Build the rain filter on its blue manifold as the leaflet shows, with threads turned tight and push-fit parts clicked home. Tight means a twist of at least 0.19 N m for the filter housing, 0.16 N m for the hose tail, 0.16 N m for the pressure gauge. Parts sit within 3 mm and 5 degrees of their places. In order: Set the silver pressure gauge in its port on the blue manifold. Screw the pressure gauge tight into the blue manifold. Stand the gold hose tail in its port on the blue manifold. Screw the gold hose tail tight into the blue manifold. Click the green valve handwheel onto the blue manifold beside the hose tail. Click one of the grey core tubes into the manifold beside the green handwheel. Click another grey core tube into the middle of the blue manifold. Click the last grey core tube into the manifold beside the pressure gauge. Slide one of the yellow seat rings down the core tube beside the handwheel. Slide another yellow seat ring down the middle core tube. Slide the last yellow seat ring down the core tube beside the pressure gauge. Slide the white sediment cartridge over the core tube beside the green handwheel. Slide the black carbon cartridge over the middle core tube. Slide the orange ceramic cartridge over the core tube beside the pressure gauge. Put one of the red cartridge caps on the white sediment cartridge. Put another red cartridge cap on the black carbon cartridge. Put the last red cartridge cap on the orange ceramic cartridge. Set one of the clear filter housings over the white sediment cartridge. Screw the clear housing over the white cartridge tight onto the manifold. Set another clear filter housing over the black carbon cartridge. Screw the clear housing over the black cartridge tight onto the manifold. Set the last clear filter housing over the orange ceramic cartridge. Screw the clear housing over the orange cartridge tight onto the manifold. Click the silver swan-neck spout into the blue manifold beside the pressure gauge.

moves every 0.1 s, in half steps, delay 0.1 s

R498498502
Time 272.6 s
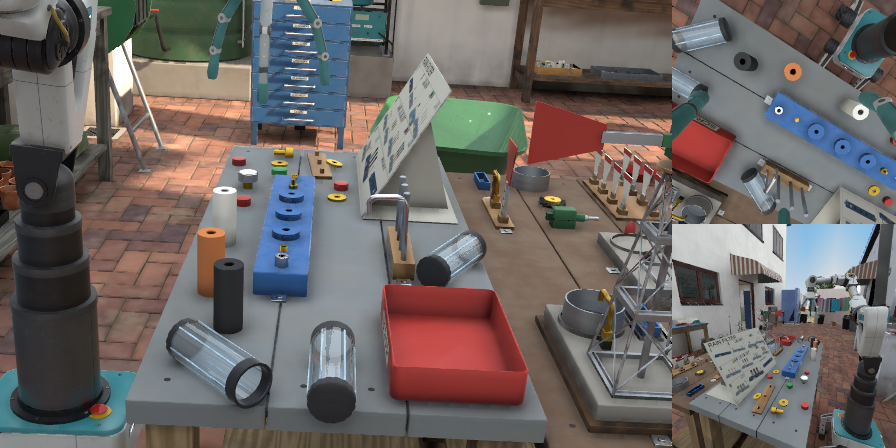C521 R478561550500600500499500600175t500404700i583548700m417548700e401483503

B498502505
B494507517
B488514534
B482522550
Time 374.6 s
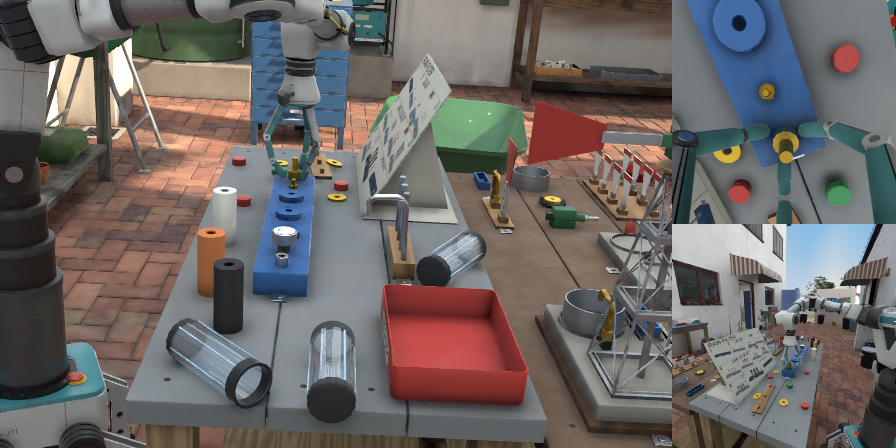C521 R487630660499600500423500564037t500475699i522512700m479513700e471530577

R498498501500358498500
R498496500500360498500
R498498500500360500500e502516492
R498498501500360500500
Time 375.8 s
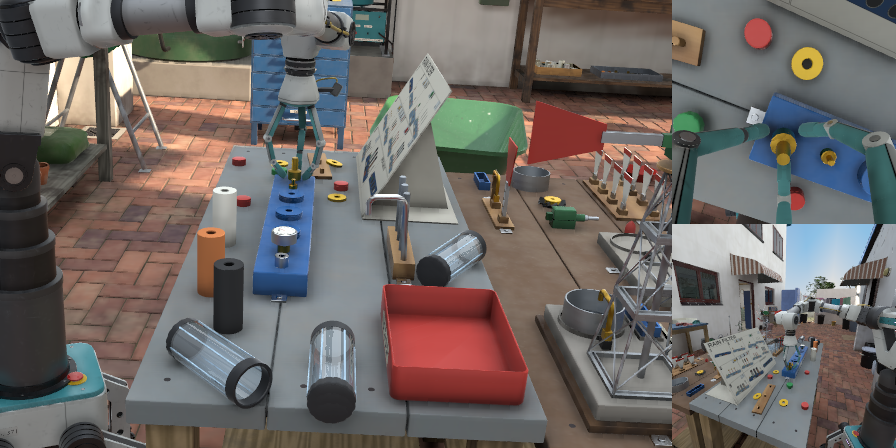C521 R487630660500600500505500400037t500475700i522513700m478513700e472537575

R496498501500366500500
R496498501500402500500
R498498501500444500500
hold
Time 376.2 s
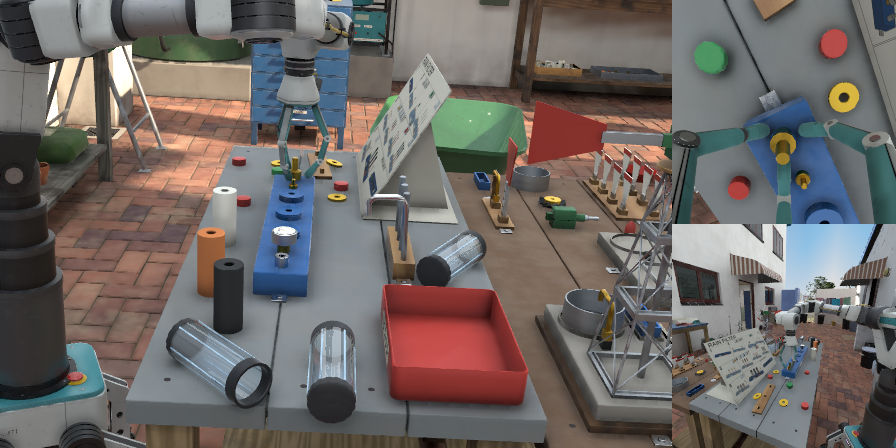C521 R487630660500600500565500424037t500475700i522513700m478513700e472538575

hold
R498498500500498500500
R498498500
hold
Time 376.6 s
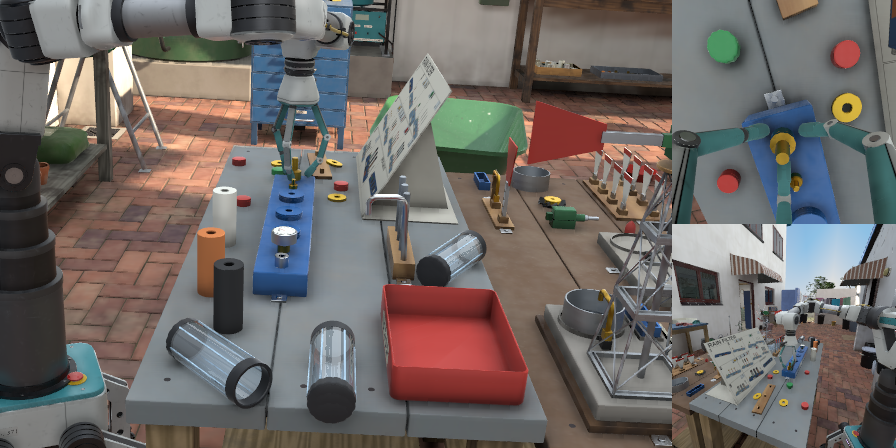C521 R487630661500600500570500428037t500475700i522513700m478513700e472538575

hold
R498498501500502500500t500506500i495497500m505497500
Rt500512500i490494500m510494500
R498498501500504500500t500512500i489494500m510494500
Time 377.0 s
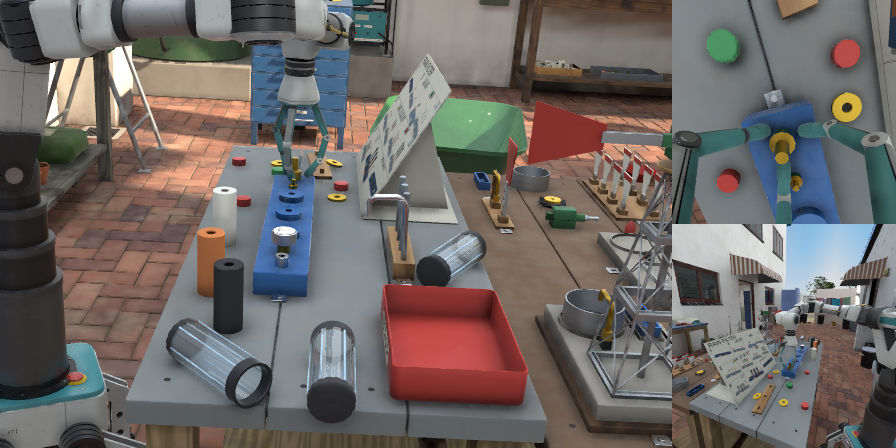C521 R487630660500600500569500428027t500480700i518510700m482510700e472538575

R498498501500512500500t500503499i497498499m503498499
R498498500500548500500t500513494i486492493m516491492e499494498
R498498500500590500500t500523489i473484486m529483485
R498496501500624500500t500521492i477487489m524485489
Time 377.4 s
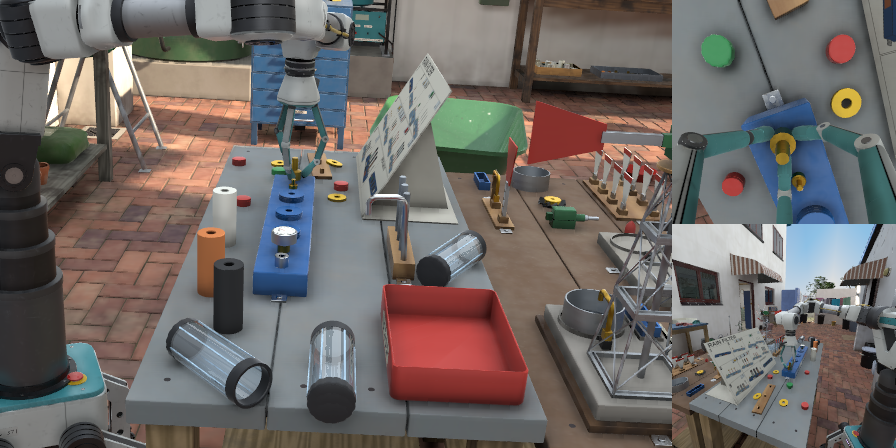C521 R486630660500600500554500416021t500482699i515507699m486510699e472538575

R498494501500640500500t500523491i473487488m525483488
R500494502500644500500t500525490i470485485m528480485e499490504
R500494502498646500500t500519493i477489490m521484490
R498494501498648500500
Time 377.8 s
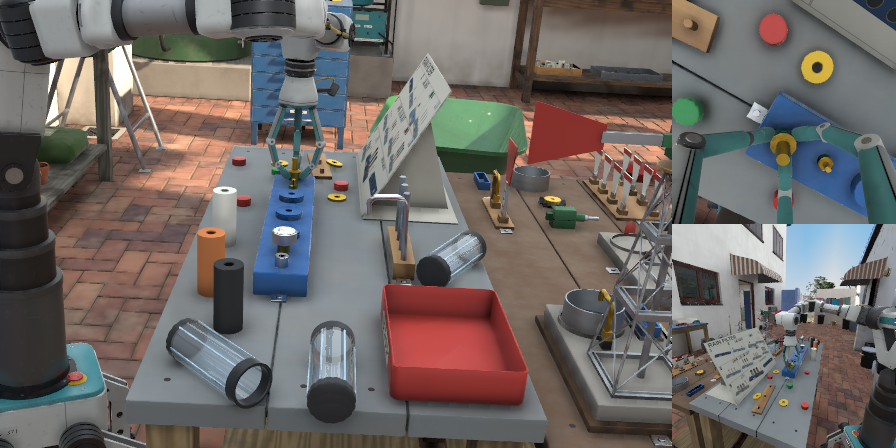C521 R486630660499600500481500402021t500483698i514508698m485510699e472536575

R498494501498648500500t500521492i474485488m526481487e498484501
R498494501500648498500t500524491i471483486m530479485
R498494501500648498500t500527489i468481483m533477482
R498494501500648498500
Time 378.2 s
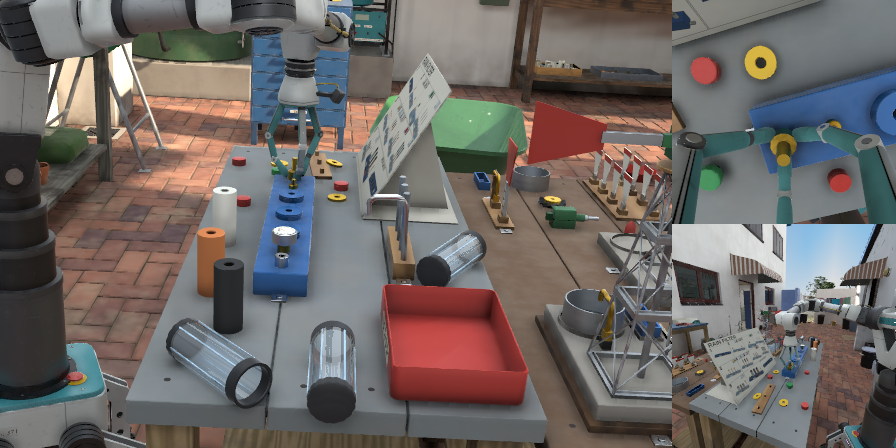C521 R486630660500600500416500446021t500483698i514508698m485510699e472534576

R500494502500648500500e497482503
R500494502500648500500i467481483
R500494502500640500500
R500494502500602500500
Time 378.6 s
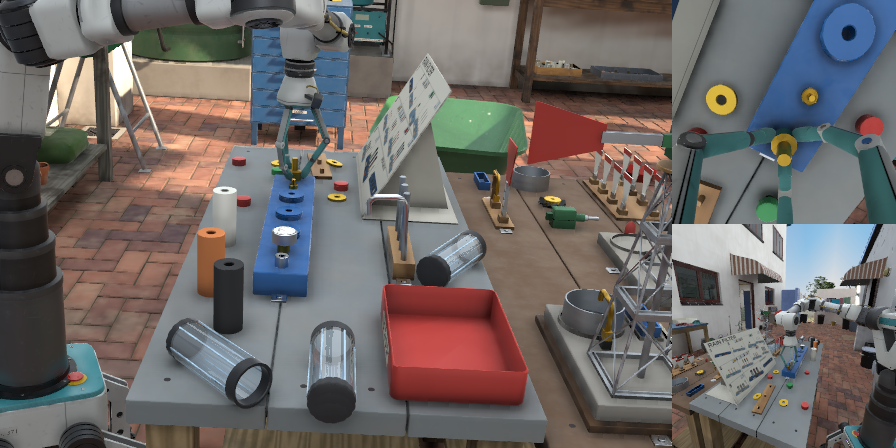C521 R486631660499600500403499522020t500484698i514508698m485510698e471531577

R500494502500560500500
hold
Rt500526490m531475483
Ri465483482m530474483
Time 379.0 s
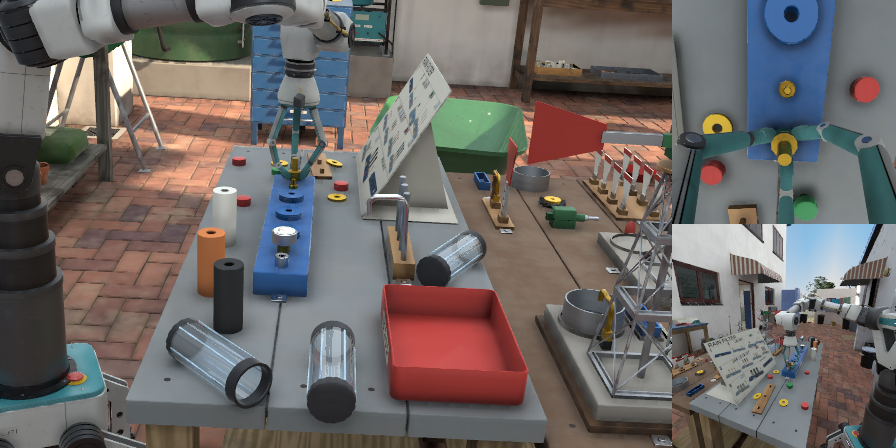C521 R486631660499600500412499547020t500484698i515507699m487511698e471530577

hold
R500494500500506498500
R500494502500516498500
R500494502500526498500i464484482m529473483
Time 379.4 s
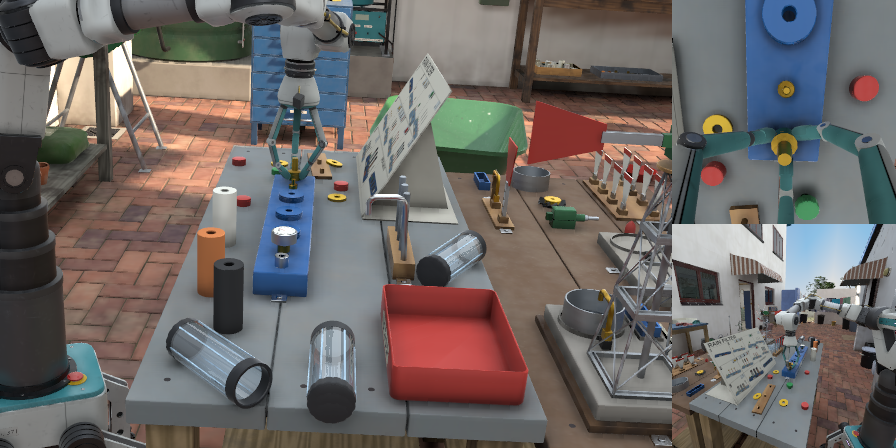C521 R486631660499600500413499549020t500484698i515507698m487511698e471530577

R500494502498532500500
R500494500500536500500
R500494500500536500500
R500494500500530498500i463485482m528472483
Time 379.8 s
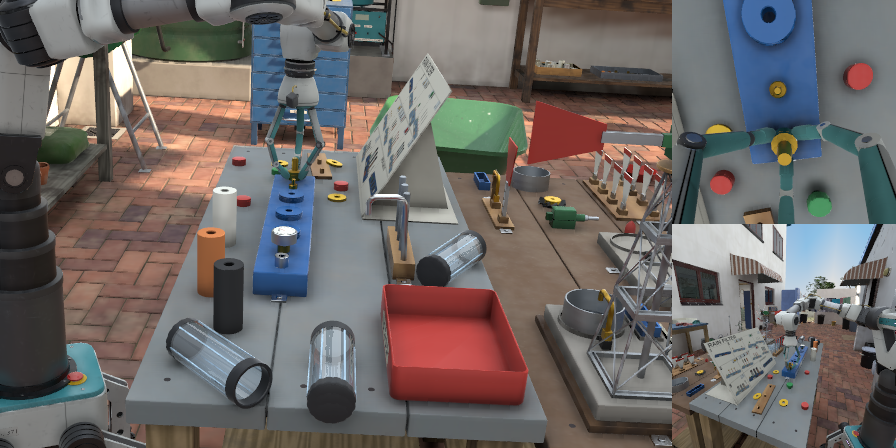C521 R486631660499600500423499564020t500484698i516507698m487511698e471530577

R500494500500520498500
Rt500525490i462486482m527470483
hold
Ri462488482
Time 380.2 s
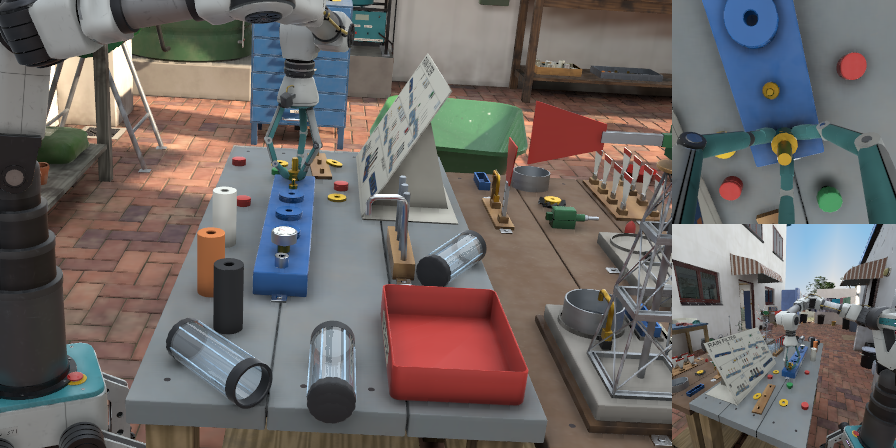C521 R486631660500600500429500570020t500484698i516507698m487511698e471530577

Rm526469482
R500494500500502500500
R500494500500512500500
R500494500500524500500
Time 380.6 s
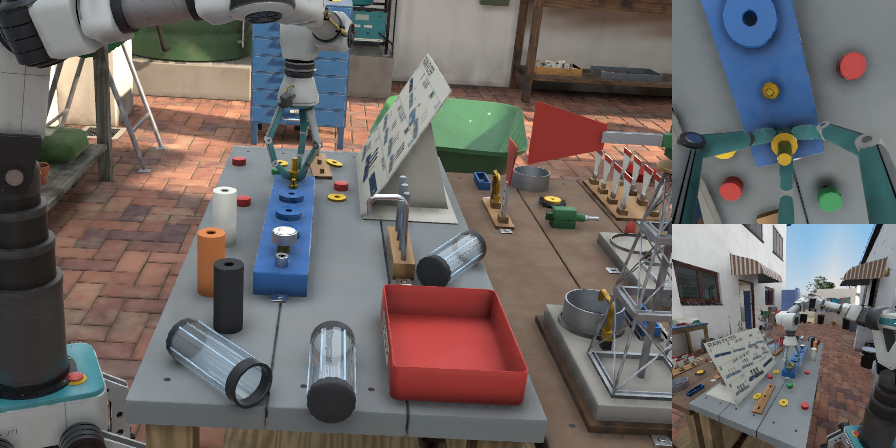C521 R486631660499600500430499571020t500484698i515507698m487511698e471530577

R500494500500534500500i461488481m526468482
R500494502499536498500
R500494500499528498500i460489481
hold
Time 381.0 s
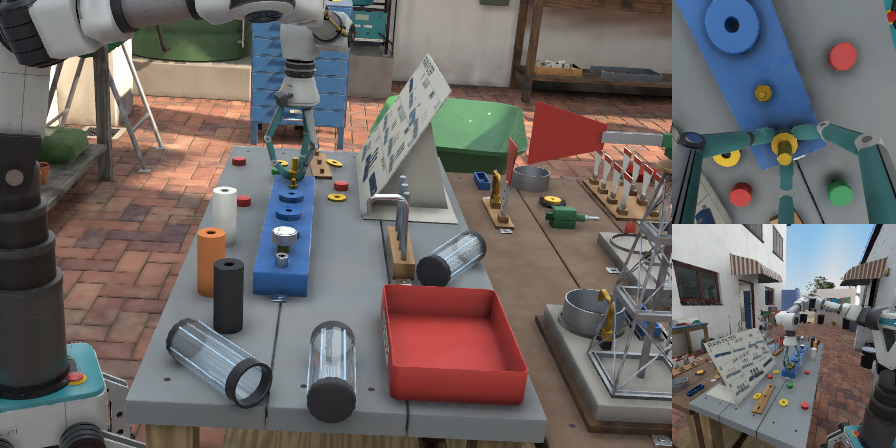C521 R486631660500600500443500582020t500484698i516507698m487511698e471529578

R500494500500508500500t501525490i460490482m525467482
hold
hold
hold
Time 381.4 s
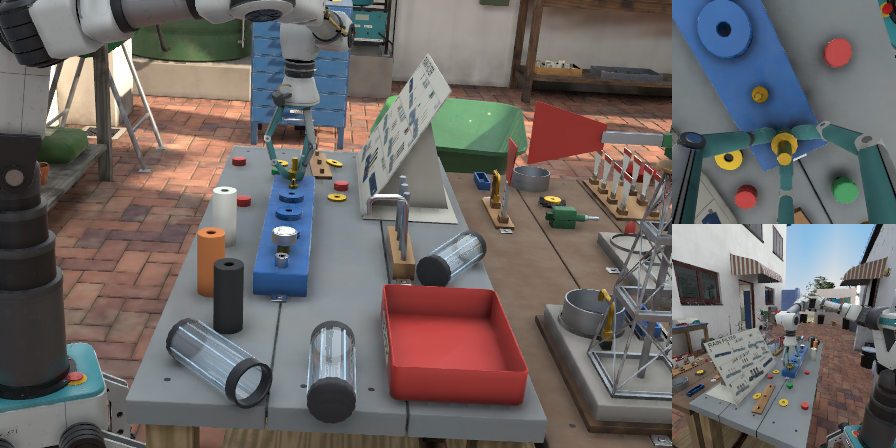C521 R486631660499600500445500584020t500484698i516507699m487511698e471529577

Rt500513496i479494493m515486493
R500492500t500501500i500500501m501500500
Rt500499500i501501500m499500500
Rt500498500m498499500
Rt500498500i500501499m498499500
Rt500497499i500501499m498500499
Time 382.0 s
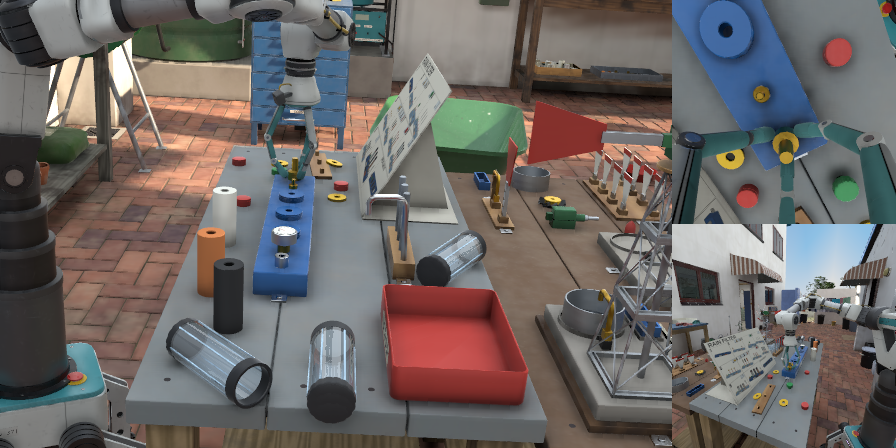C521 R487630660500600500446500584026t500481698i519508699m485512699e471529577

Ri501501499m497501499
Rt500498500
Ri501501500
Rm499500501
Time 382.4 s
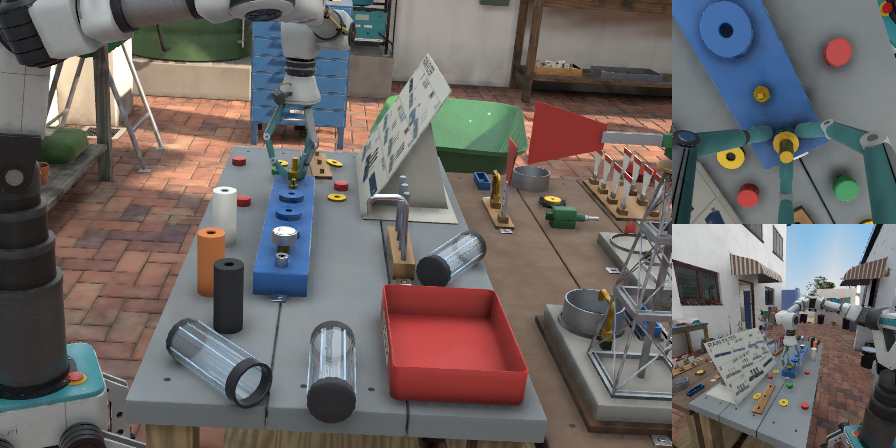C521 R487630660500600500446500584031t500478698i520510699m482513698e471529577

R496488501t500498501i502502501m498500501
R496470501t500497501i501502501m497500501
R495444503i501502501e491474494
R497416505m498500501
R493406513
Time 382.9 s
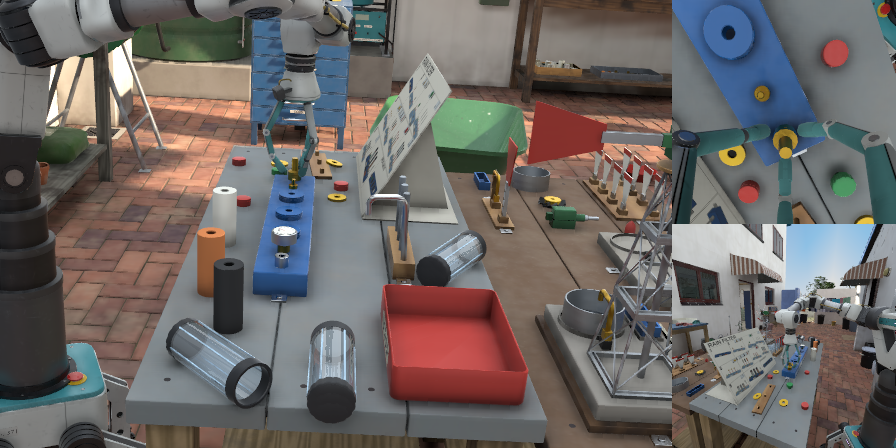C521 R486625660500600500446500584036t500476699i522512700m479513699e470525577

R489414528500498500500i500501500
R482446547500494500500
R474484570500488500500t500499501
R469524585500484500500
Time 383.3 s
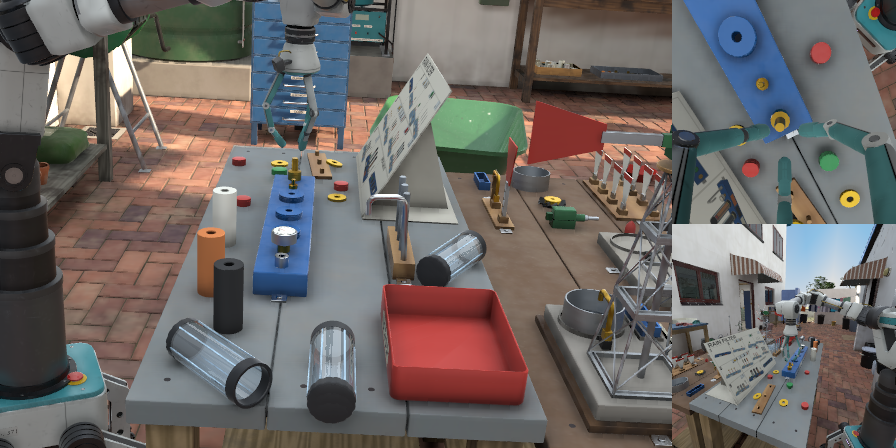C521 R485613665500600500444500583037t500476699i522513700m478513700e469521581

R466556595500482500500
R466572595500482500500
R467578593500484498500e513534596
R470570579500486498500
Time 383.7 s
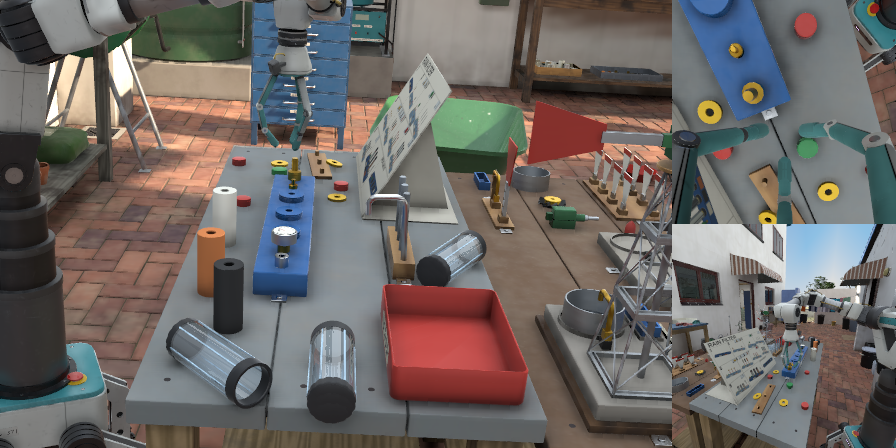C521 R480621679499600500437500577038t500474700i522513700m478513700e472525596

R476556564500490498500
R483536543500492500500
R490518522
R494506509
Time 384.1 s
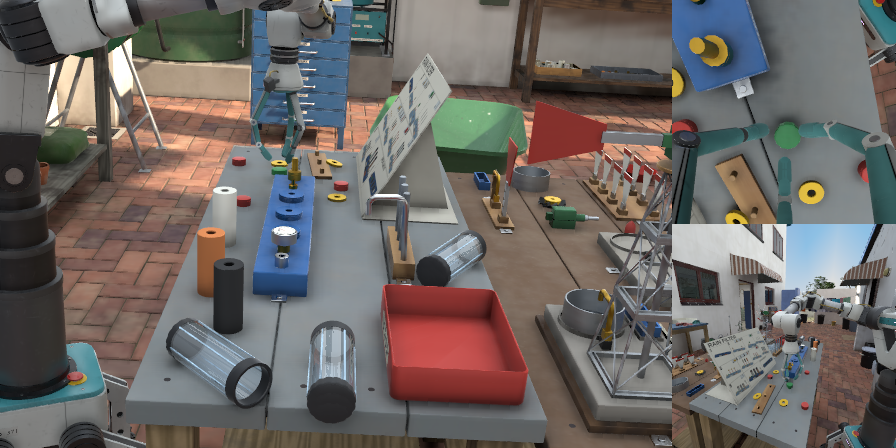C521 R477630689500600499432500574038t500474700i522513700m478513700e473529606

hold
hold
R498514501t500498500i502501500m498500500
R498530501t500493500i507504500m493503500
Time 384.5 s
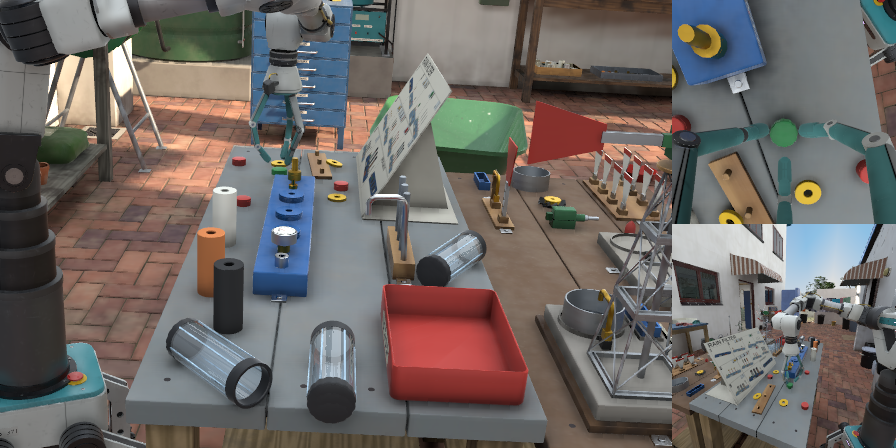C521 R477631690500600500432500573038t500474700i522513700m478513700e473529606

R498540501
R498536501
R498524500
hold
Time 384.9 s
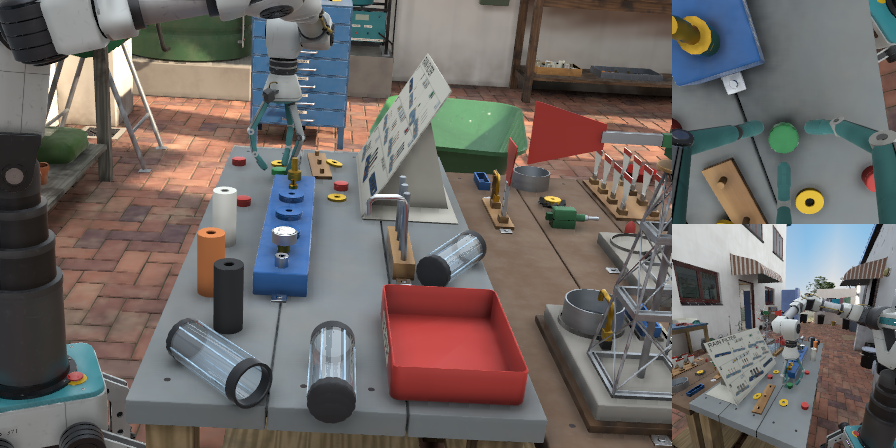C521 R477637690499600500432500573052t500468700i528517700m472516700e473532607

hold
R498498501
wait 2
Rt500507500i495497500m505497500
Rt500512500i490494500m510494500
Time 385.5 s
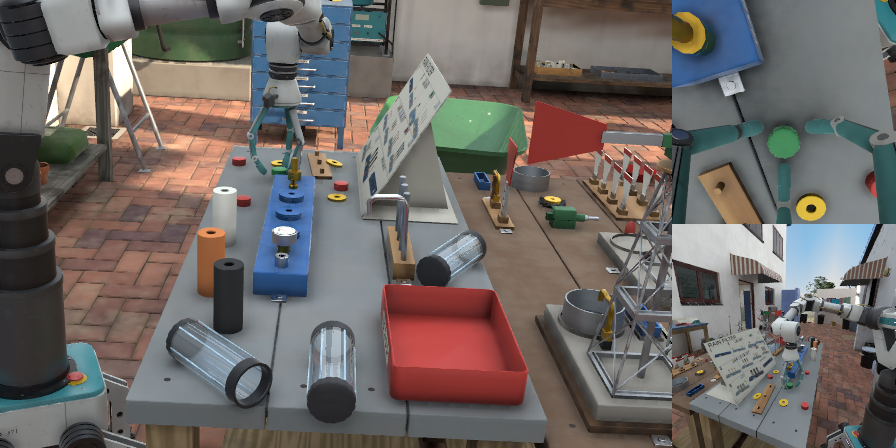C521 R477638690500600500432500573051t500469700i528516700m472516700e473533607

Rt500513500i489493500m511494500
Rt500506500i495497500m505497500
Ri495497500
Rt500509497i489494496m511493496
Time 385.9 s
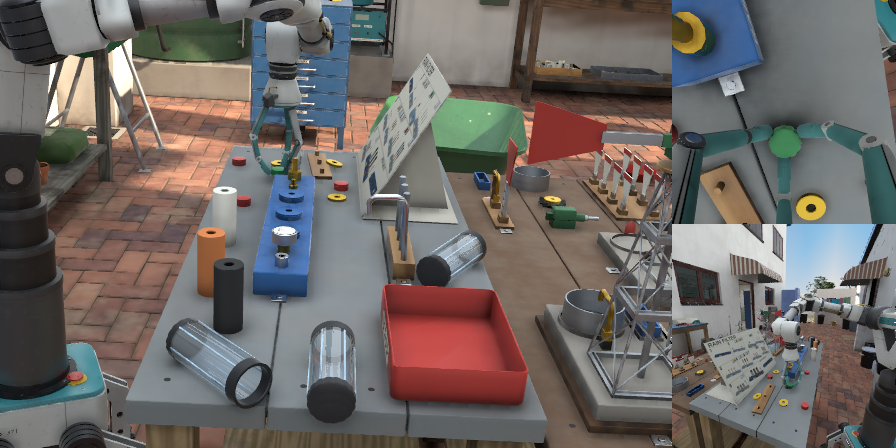C521 R477638690500600500432500573032t500479700i520511700m480512700e473533607

Rt500518494i479488492m521487492
Rt500525491i472484487m530483487
R498488501t500523491
R498472501t500522492
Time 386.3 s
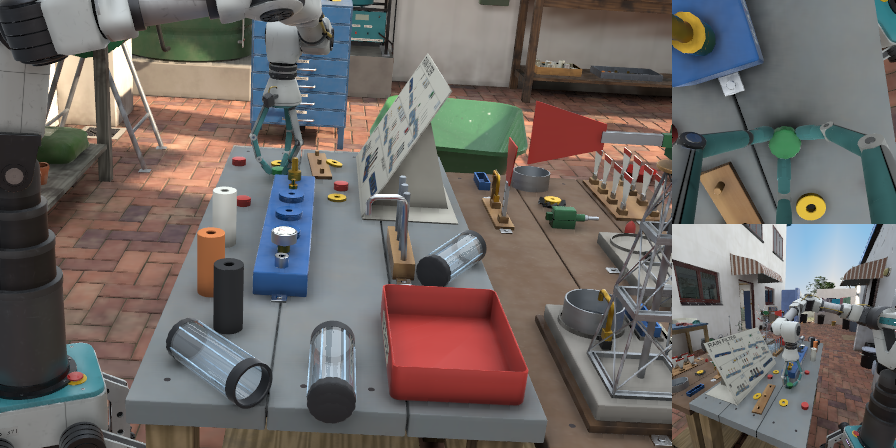C521 R477638690500600500432500573028t500482699i517511699m481512700e473533607

R498446500i473483488m530482487
R499418498m529482488
R501402480500504500500
R508398452500512500500
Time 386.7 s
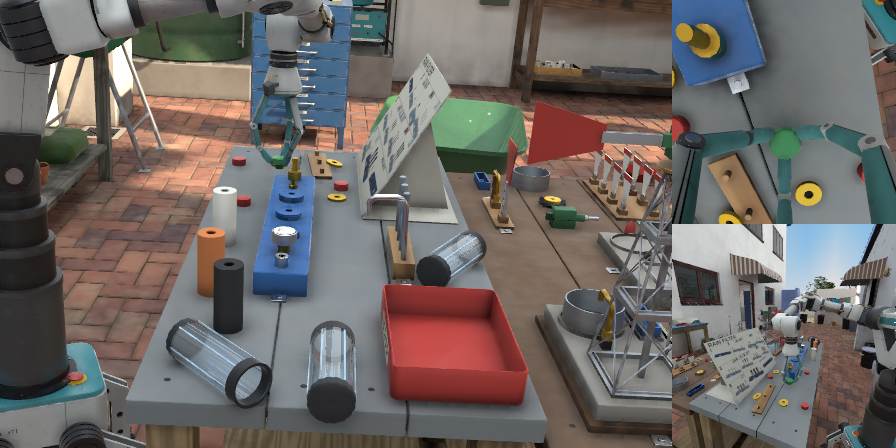C521 R477628689500600500432500573028t500482699i517511699m481512700e472528604

R514414419500520500500
R521434392500526500500
R522452376500528500500e483478376
R524460370500530500500e476480373
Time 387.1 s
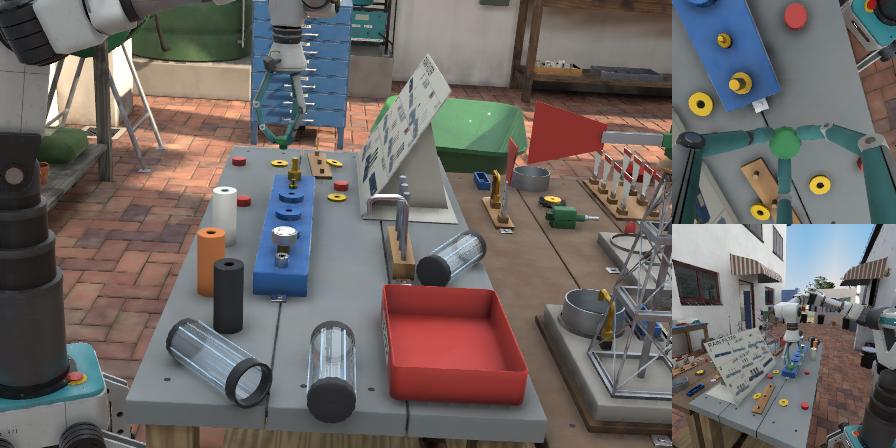C521 R480616675500600500441500581028t500482699i517511699m481512700e470522588

R524468368500530500500
R523474372498532500500
R522494386498528501500
R516522411498522501500
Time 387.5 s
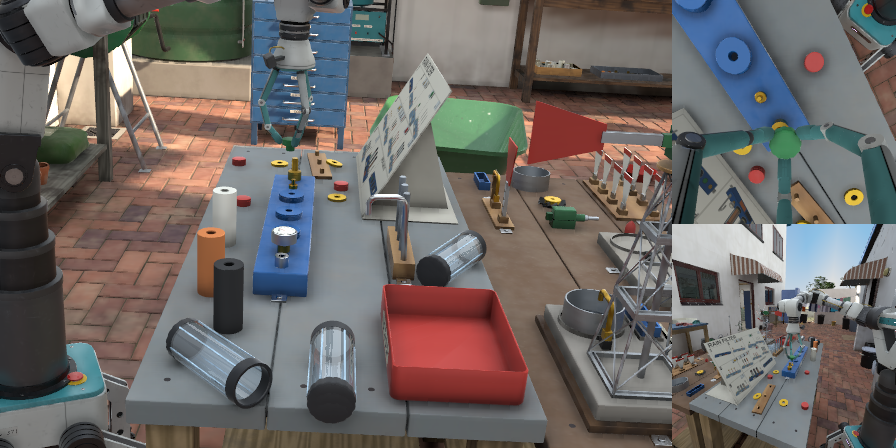C521 R484612654500600501456499590028t500482699i517511699m481512700e466520569

R510544443
R503552470
R501544488
Rt500520493i472484488m530482487
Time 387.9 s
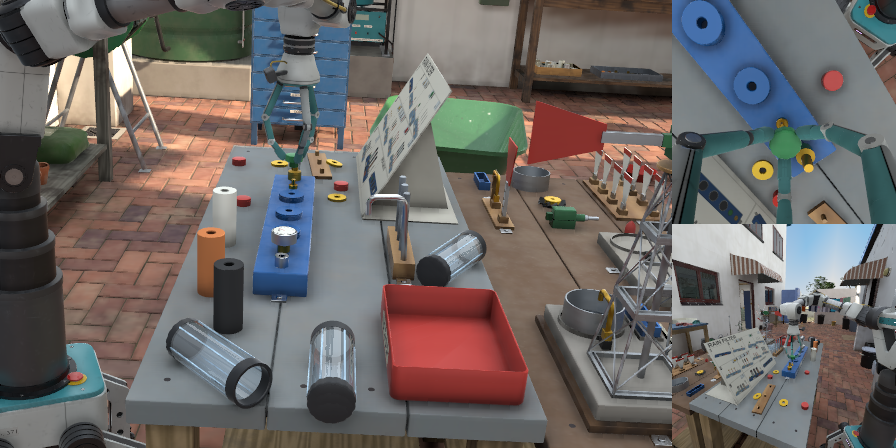C521 R486619646499600500461500592028t500482699i517511699m481512700e465524563

hold
hold
hold
R498502500
R499506498
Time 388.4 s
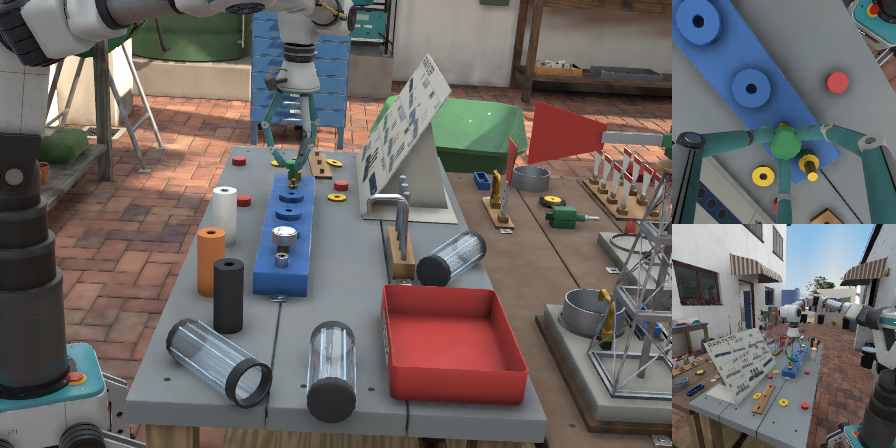C521 R486621646500600500461500592028t500482699i517511699m481512700e465525563

R497512497
R496512499
R496514499
R498514501
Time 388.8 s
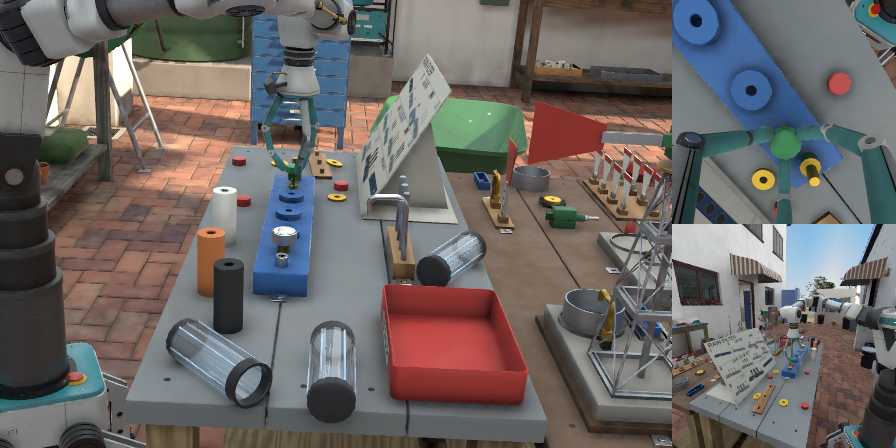C521 R486623646499600500461500592028t500482699i517511699m481512700e466526563

R498516501
R498520501
R498522501
R498526501
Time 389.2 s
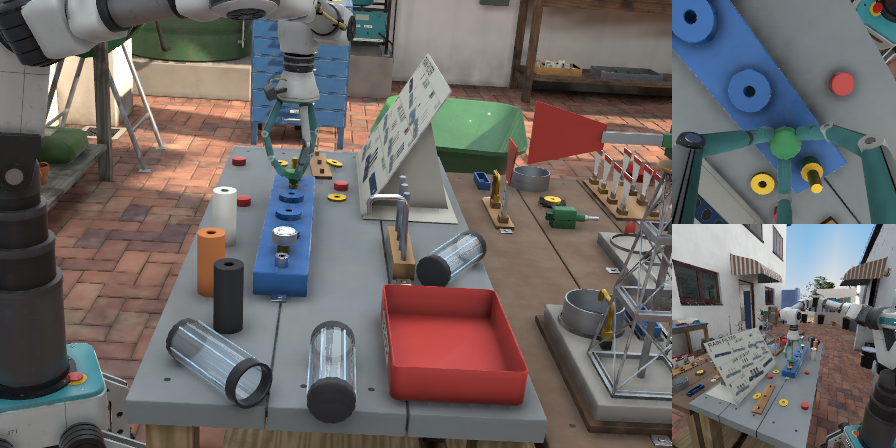C521 R486626646500600500461500592028t500481699i517511699m481511699e466527563

R498528501
R498534500500500500500
Rt500523492i473484488m528484488
Re503510503
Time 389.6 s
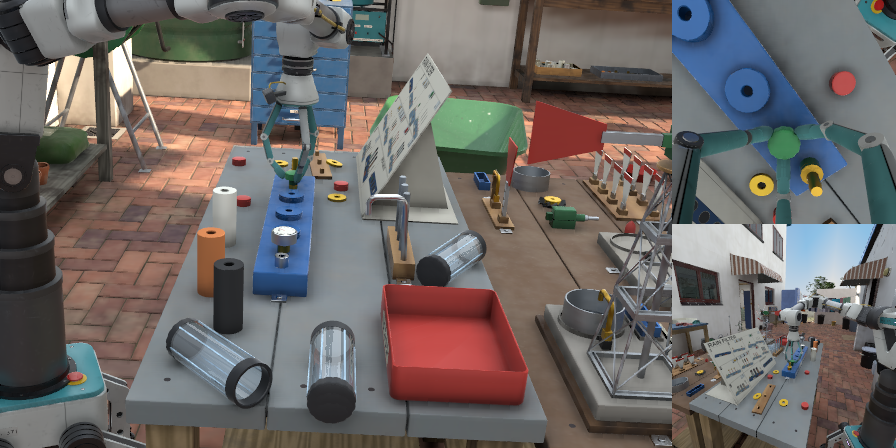C521 R486627646500600501461499592028t500480698i517509698m481510698e466528563

hold
hold
R498528500
hold
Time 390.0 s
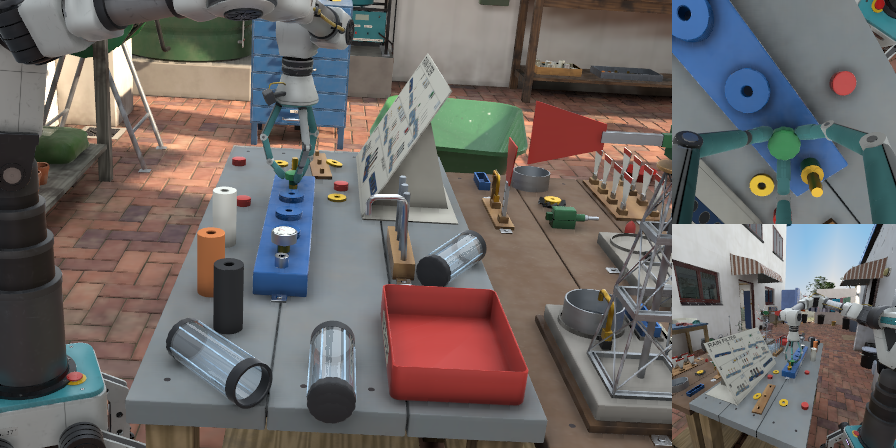C521 R486627646500600501461499592028t500480698i518510698m481510698e466527564

R498522500
R498512500
R498502500
R498492500
R498490500
R498490500
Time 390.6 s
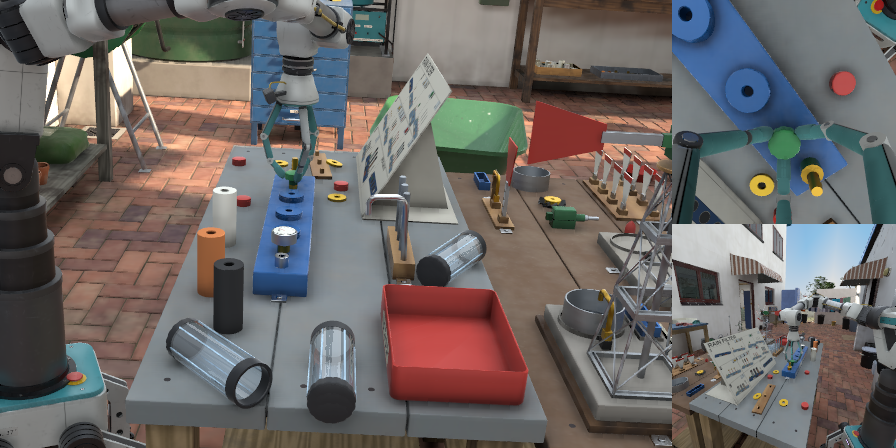C521 R486626646500600500461500592028t500481698i518510698m481511698e466527563

hold
hold
Rt500516495i479487492m522487492
Rt500505499i493495498m508495498
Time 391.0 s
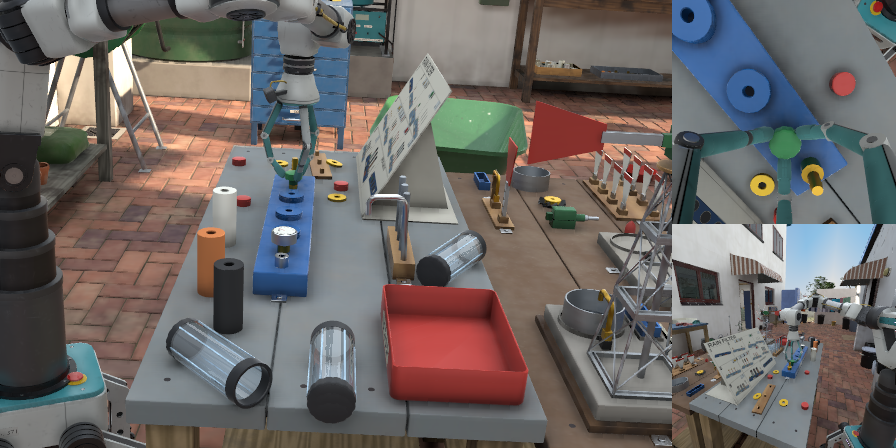C521 R486626646499600500461499592028t500481698i518511699m481511699e466527563

R498492501t500499500i501500500m499500500
Rt500499500
Rt500498499i501501499m498501499
Rt500498500i501501500
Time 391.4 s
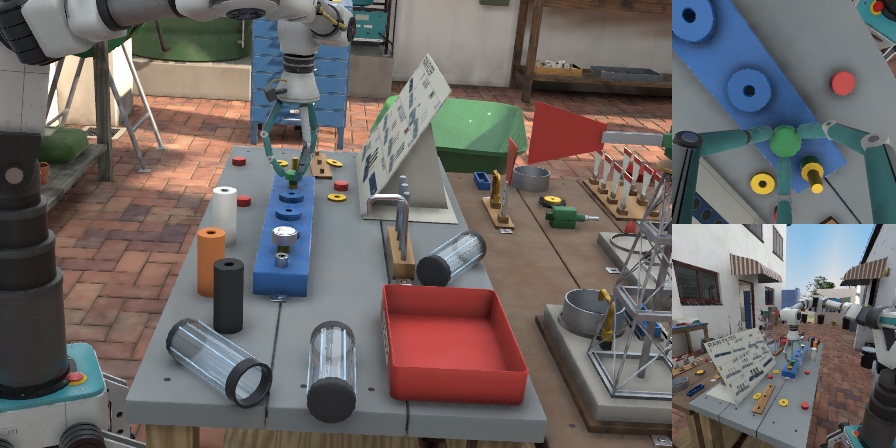C521 R486625646500600500461499592032t500479698i520512699m479512699e466527563

Rt500494500i505503500m495503500
Rt500493501
Rt500494501i505503500m496502501
Rt500496501
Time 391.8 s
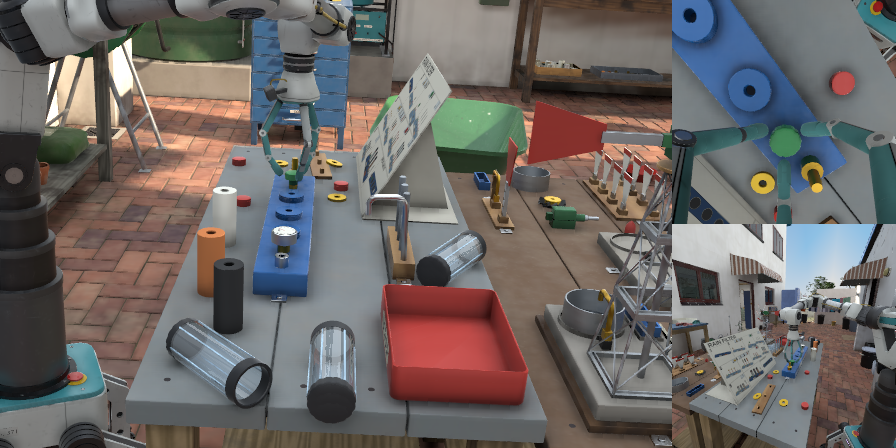C521 R486625646500600500461500592044t500472699i525515699m475515699e466527563

R498496501
R498478500
R503458495
R525440475500498500500
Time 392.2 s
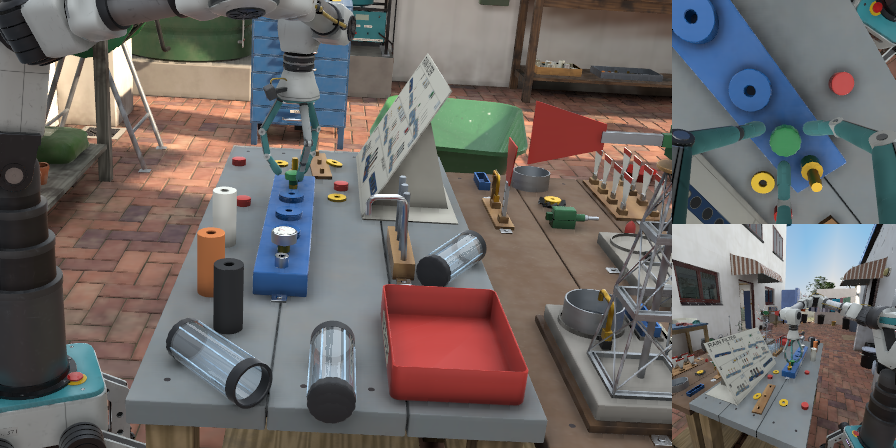C521 R486623646500600500461500592047t500470699i526515699m474515699e465526562

R551434453500496500500
R577440428500492500500
R593448414500490500500e477504451
R602454406500490500500e479508453
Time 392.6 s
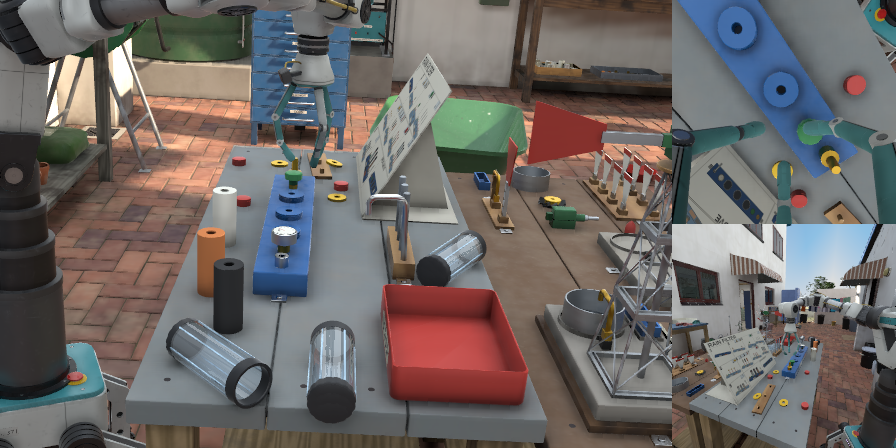C521 R497614636499600501458499591047t500470699i526515699m474515699e462525555

R606456403500490500500e482504465
R606456403500488500500
R606456403500488500500
R606456403498488500500
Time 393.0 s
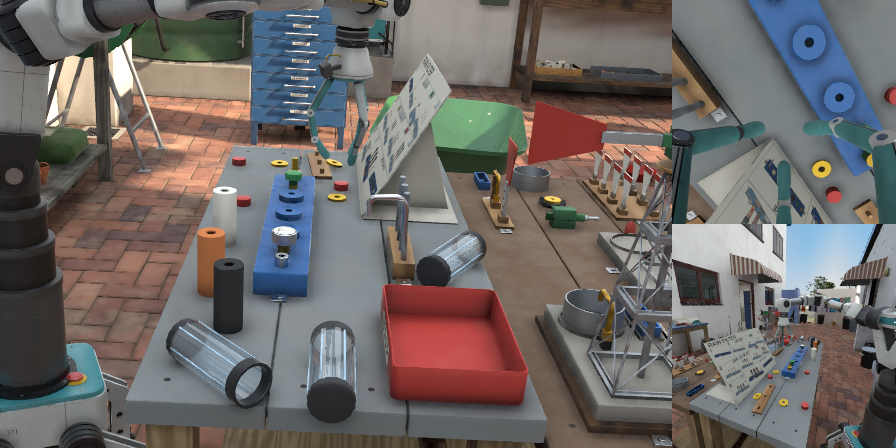C521 R514607621499600501452498588047t500470699i526515699m474515699e460526550

R606458403498490500500
R601464408498490500500
R590474417499490498500
R564496440
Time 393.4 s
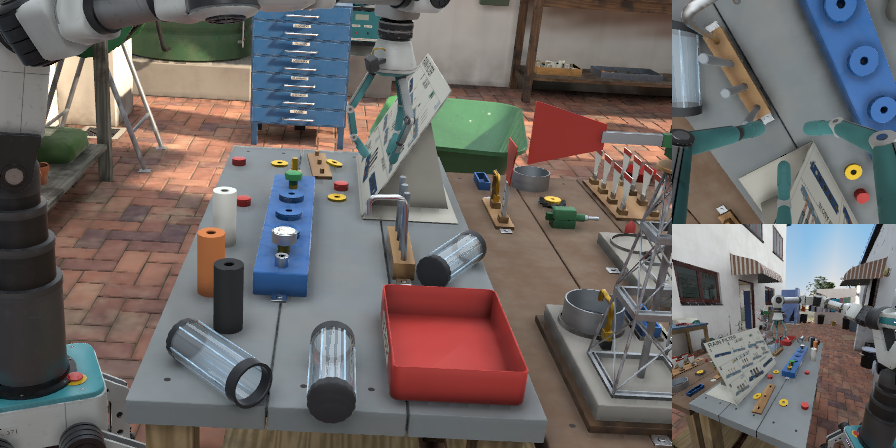C521 R530602606498600501447498585047t500470699i526515699m474515699e460527551

R538514464499496498500
R516518485
hold
hold
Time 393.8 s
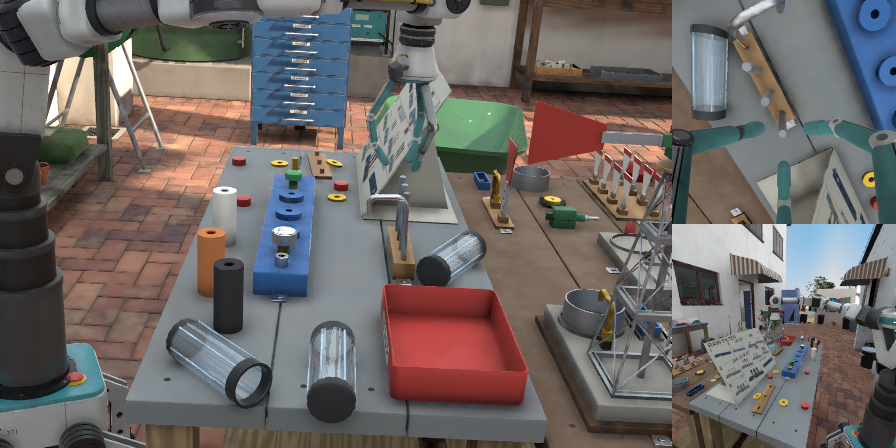C521 R536604601499600501446499584047t500470699i526515699m474515699e461529552

hold
R496498501
hold
R496506501t500505500i497498500m504498500
R498520501498500500500
R498540501496500499500t500505500m504498500
